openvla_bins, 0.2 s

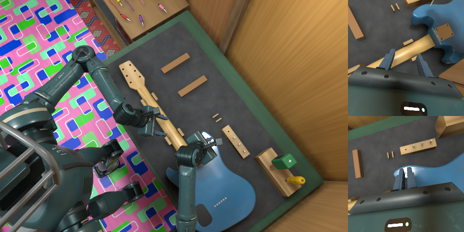R 144 101 979, 47 -13 87, 57 80 -19, 8. L -40 42 1025, 64 23 73, -7 97 -25, 56. Base. Camera 1128, 0 -24 -97

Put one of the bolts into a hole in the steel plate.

98 145 124 128 128 128 14 128 128 128 128 128 128 130 128 128 128
